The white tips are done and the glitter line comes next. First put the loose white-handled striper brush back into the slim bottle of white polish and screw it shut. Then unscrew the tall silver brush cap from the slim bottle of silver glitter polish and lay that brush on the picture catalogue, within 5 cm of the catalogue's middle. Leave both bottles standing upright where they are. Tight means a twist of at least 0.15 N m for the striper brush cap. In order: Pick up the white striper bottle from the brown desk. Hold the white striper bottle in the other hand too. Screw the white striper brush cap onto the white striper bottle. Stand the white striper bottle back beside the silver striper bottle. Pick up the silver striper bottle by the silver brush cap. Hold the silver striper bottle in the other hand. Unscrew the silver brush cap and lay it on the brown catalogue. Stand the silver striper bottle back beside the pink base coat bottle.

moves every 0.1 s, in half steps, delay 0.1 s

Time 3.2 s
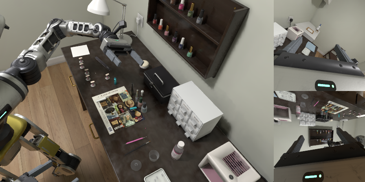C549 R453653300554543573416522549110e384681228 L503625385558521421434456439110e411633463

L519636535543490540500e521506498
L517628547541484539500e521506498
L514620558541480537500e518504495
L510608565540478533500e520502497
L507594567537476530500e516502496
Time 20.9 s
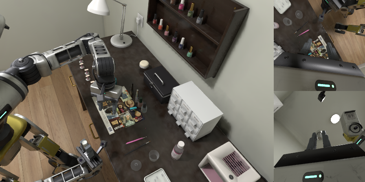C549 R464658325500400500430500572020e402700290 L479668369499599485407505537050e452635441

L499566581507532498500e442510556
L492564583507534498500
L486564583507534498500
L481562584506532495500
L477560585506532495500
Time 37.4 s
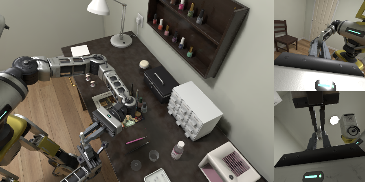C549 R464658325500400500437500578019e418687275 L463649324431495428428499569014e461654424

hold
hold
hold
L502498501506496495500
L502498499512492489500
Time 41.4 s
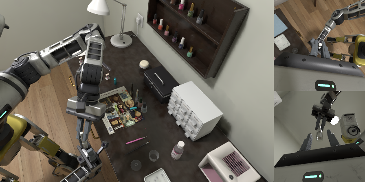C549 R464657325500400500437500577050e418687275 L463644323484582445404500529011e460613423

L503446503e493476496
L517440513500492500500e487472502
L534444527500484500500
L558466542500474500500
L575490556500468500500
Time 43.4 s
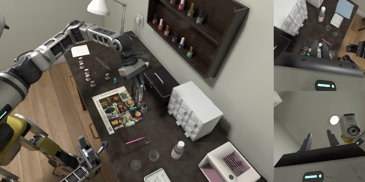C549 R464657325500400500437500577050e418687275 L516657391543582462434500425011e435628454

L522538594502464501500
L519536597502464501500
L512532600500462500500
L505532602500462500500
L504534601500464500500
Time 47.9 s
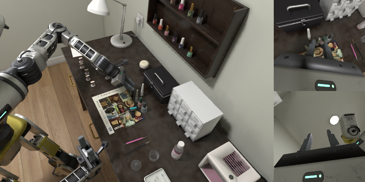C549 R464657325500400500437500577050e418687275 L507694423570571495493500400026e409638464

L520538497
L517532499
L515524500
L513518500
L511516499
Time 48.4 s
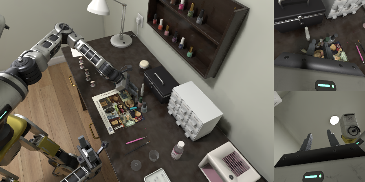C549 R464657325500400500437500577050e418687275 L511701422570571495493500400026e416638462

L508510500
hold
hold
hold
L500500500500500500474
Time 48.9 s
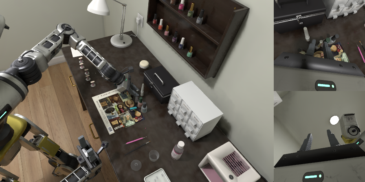C549 R464657325500400500437500577050e418687275 L512703422570571495493500400026e417638462

hold
hold
hold
L500490500
L500470500
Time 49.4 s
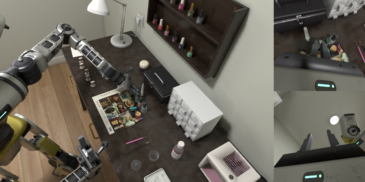C549 R464658325500400500437500577050e418687275 L512702422570571495493500400011e417638462

L500448500
L500432500e480504503
L501416498e482508503
L500404494
L500404477500508500500
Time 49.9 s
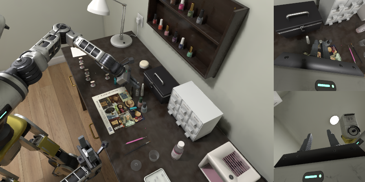C549 R464658325500400500437500577050e418687275 L512683422570571495493500400011e412638463

L505416449500520500500
L506432424500528500500
L506452408500534500500
L504462401501538498500
L500462402501538498500
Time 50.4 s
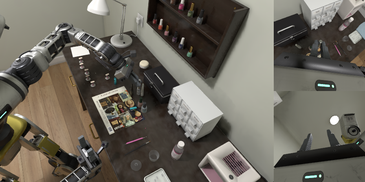C549 R464657325500400500437500577050e418687275 L513666402567571477467500406011e421636461

L492460406500538500500
L487458409498538499500
L483458409498538499500
L478456412500538500500e540474476
L473454415500536500500
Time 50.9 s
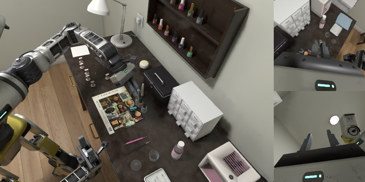C549 R464657325500400500437500577050e418687275 L509655377555571455436500423011e433631455

L468454418500536500500
L464456418499538502500
L461452420500538500500
L454452424500538500500
L449454426498538499500
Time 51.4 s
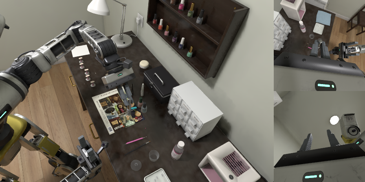C549 R464658325500400500437500577050e418687275 L499642355536571440414500449011e443624448

L446458430498538499500e527474471
L441458431500538500500e529470467
L436464433500536500500e527472466
L431472436500536500500
L426484439499538502500
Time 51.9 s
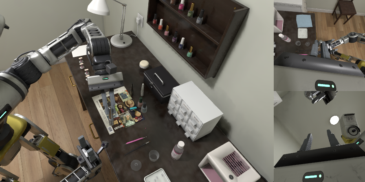C549 R464657325500400500437500577050e418687275 L484633339516571431402501478011e449618441

L421494441499538502500
L424510446498536499500
L434528454498530499500
L455546468499522502500
L479556486
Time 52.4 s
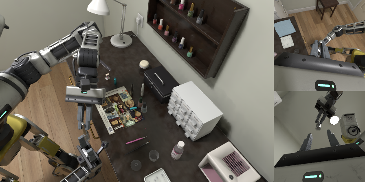C549 R464657325500400500437500577050e418687275 L465635325494571429400500510011e456617432

L494554498500502500500
L499544502
L502530501
L502514501
hold
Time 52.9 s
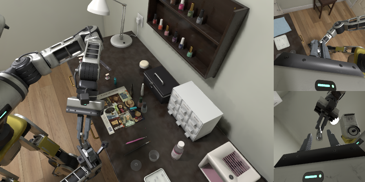C549 R464657325500400500437500577050e418687275 L464647324491571430401500512011e457622432

hold
hold
R500500500500500500460
R500500500500500500460
R500500500500500500460
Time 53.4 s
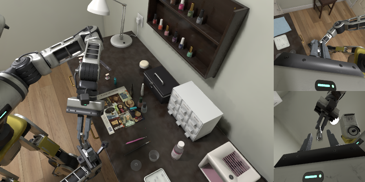C549 R464657325500400500437500577020e418687275 L463647324492571430401500512011e457622432

R500500500500500500480
hold
hold
R500500500500508500500 L500500500500498500500
R500500500500522500500 L500498500500496500500
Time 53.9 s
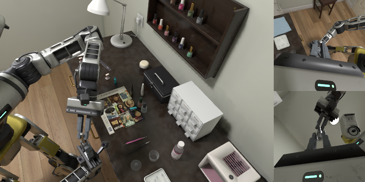C549 R464657325500400500438500579019e418687275 L464647324492571430401500512011e457622432

R500500500500542500500 L500498500500492500500e494490505
R500502500500560500500 L500500500500490500500e494490505
R500502500500576500500 L502500501500490500500e494492505
R499502502498590499500 L502500501499490502500
R500502500500600500500 L500498500499490502500
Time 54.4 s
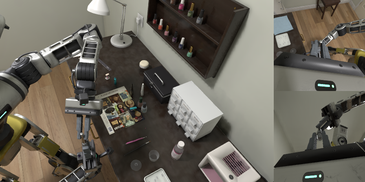C549 R464658325500400500493500600019e415690276 L464647324497571429400500504011e456620433

R498500499500602500500 L500498500500492500500
R498502499500602500500 L500498500500492500500
R498502499500602500500e486510511 L500500500500492500500
R500502500500604500500 L500500500500492500500
R500502500498604499500 L502498501498492499500
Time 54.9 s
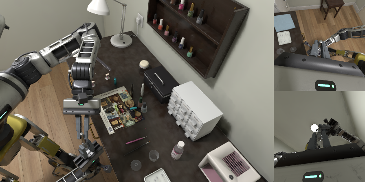C549 R464658325500400500577500564019e411694279 L464647324503571430400500496011e455618434

R500502500500602500500 L500500500499492502500
R498500499500602500500 L500498500499492502500
R498502499500604500500 L500498500500492500500
R498502499501604498500 L500500500500492500500
R499502502501602498500 L500500500500492500500
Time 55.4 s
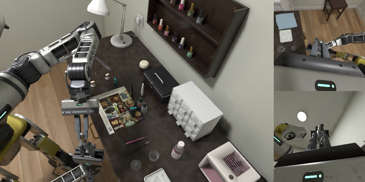C549 R464658325500400500596500473019e405698284 L464647324508571430401500489011e455617434

R499502502500602500500e486508519 L500498500500492500500
R498500499500602500500 L500498500499492502500
R500500500500604500500e489506516 L500498500498492501500
R500502500500604500500e495502511 L500500500499492502500
R499502502500602500500e501500504 L500500500499492502500
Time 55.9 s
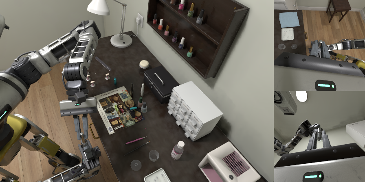C549 R464658325501400500534500406019e402700289 L464647324514571431402500481011e455616434

R500502500501602498500e501500502 L500500500500492500500
R499502502499602498500e501500502 L500498500500490500500
R500500500498604499500e502498501 L500498500499490502500
R498500499500604500500e503498497 L500498500499492502500
R499502502500602500500e503498497 L500500500499492502500
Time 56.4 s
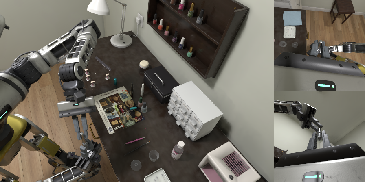C549 R464658325501400500443500418019e402700289 L464646324519571432404500473011e454614433

R500502500501602498500e501500502 L500500500500492500500
R500502500499604498500e501498502 L500498500500492500500
R500502500498604499500e502498501 L500500500499492502500
R500502500500604500500e500498500 L500500500499492502500
R500502500500602500500e502498499 L500500500500492500500
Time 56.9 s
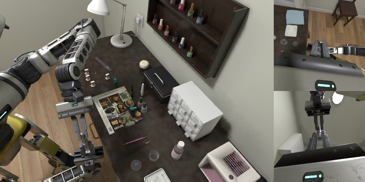C549 R464658325500400500400500500019e402700289 L464647324524570433406500466011e454613433

R500502500500602500500e501500502 L500498500500492500500
R500502500498604499500e499500502 L500498500500492500500
R500502500498582499500e500500500 L500496500500494500500
R500500500500540500500 L500492500
L500494500
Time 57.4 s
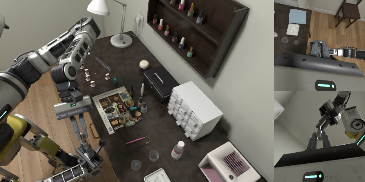C549 R464658325500400500426500568019e402700289 L464646324528570435408500461011e455611432

hold
R500500500
hold
hold
hold
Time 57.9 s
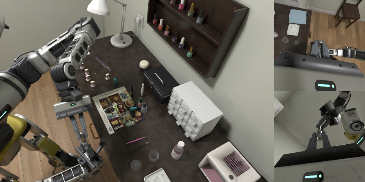C549 R464658325500400500426500568019e402700290 L464645324528571435408500461011e455611432

hold
hold
hold
hold
hold
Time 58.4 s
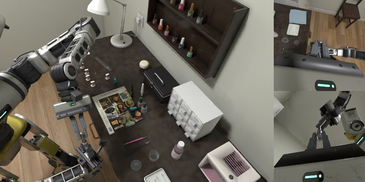C549 R464658325500400500426500568019e402700290 L464645324528571435408500461011e455611432

hold
hold
hold
hold
hold
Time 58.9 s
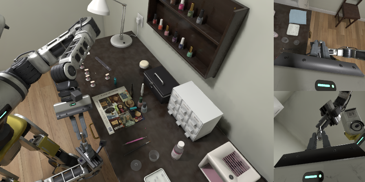C549 R464658325500400500426500568019e402700290 L464645324528571435408500461011e455611432

hold
hold
hold
hold
hold
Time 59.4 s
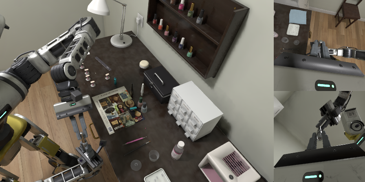C549 R464658325500400500426500568019e402700290 L464645324528571435408500461011e455611432

hold
hold
hold
L500486500
L500472500
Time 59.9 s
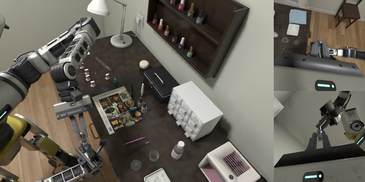C549 R464658325500400500426500568019e402700290 L464644324528571435408500461011e454611432

L500464500
L500466500
L500464500
L499462502502500501500
L503464518510502501500
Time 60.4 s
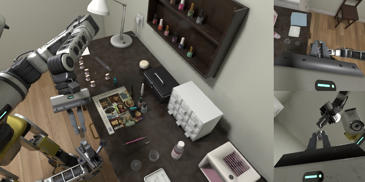C549 R464658325500400500426500568019e402700290 L464635324528571435408500461011e453608431

L507470533518506503500
L510486551526508504500e487488509
L511504562534510506500
L512522566536510506500
L514538567536510504500
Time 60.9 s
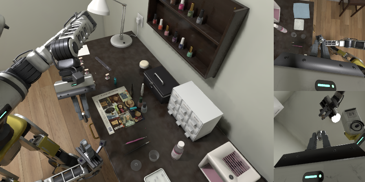C549 R464658325500400500426500568019e402700290 L467633338520586453405505469011e451606433

L513558569536508504500
L511574568536508504500
L512582566536510504500
L514584567536510504500e502520509
L513584569538510507500e502516507
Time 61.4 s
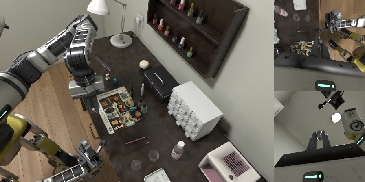C549 R464658325500400500426500568019e402700290 L470652356514597482403510480011e451612436

L513584569536510506500
L513584569536510504500
L513584569536510504500
L513580569536510504500
L513574569536510504500
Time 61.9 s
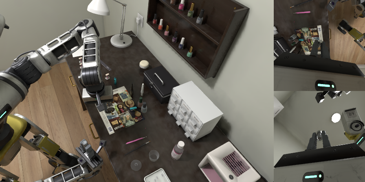C549 R464658325500400500426500568019e402700290 L473672373509599511401510492011e453617437

L514572567536510504500e511516493
L514570567536510504500e511514491
L516566567534510504500
L516562567534510504500
L514558567536510504500
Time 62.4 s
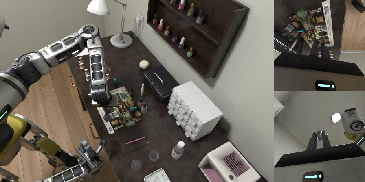C549 R464658325500400500426500568019e402700290 L478693393507589545400505505011e456624435

L514556565536510504500
L513562556530508503500
L510570543522506502500
L506570523512504501500
L502562507
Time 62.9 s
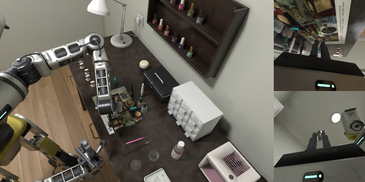C549 R464658325500400500426500568019e402700290 L481711406508576565401500512011e461632429

L499550502e512516481
L500538500e508514488
L499522498e504510493
hold
hold
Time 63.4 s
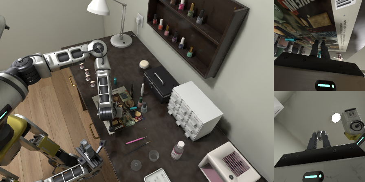C549 R464658325500400500426500568019e402700290 L481719406508575565401500512011e462635427

hold
hold
hold
hold
hold
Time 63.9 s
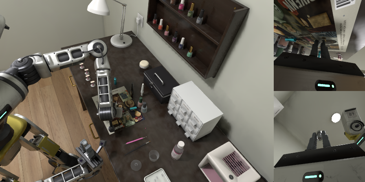C549 R464658325500400500426500568019e402700290 L481719406508576565401500512011e462635427

hold
hold
hold
hold
hold
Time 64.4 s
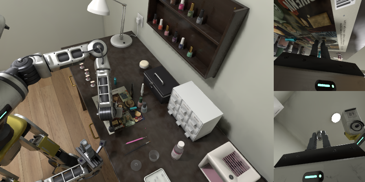C549 R464658325500400500426500568019e402700290 L481719406508576565401500512011e462635427

hold
hold
hold
hold
hold
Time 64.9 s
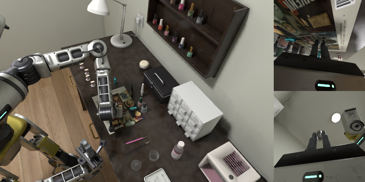C549 R464658325500400500426500568019e402700290 L481719406508576565401500512011e462635427

hold
hold
hold
hold
hold
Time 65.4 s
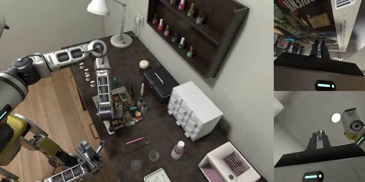C549 R464658325500400500426500568019e402700290 L481719406508576565401500512011e462635427

L500500500500500500517
hold
hold
hold
hold
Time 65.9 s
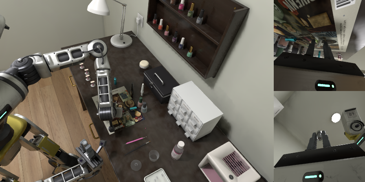C549 R464658325500400500426500568019e402700290 L481719406508576565401500512028e462635427

L500490500
L500476500
L500458500
L500442500
L496432484493502502500
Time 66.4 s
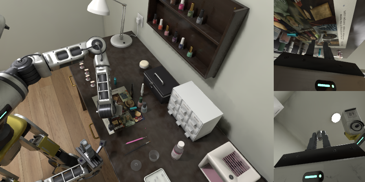C549 R464658325500400500426500568019e402700290 L481711406508576565401500512028e461631429

L491428460484502504500
L488428436476504505500
L484430420469504507500
L484432414467504507500
L484430414467504507500e498466491
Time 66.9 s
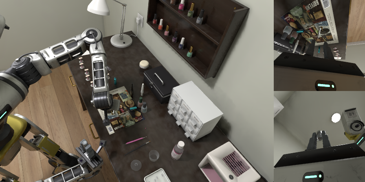C549 R464658325500400500426500568019e402700290 L477691389506589545401499516028e458623432

L483428416466504509500e498466491
L483426418466504509500e498470491
L485424418467504507500
L485422418469504507500
L484422420469504507500
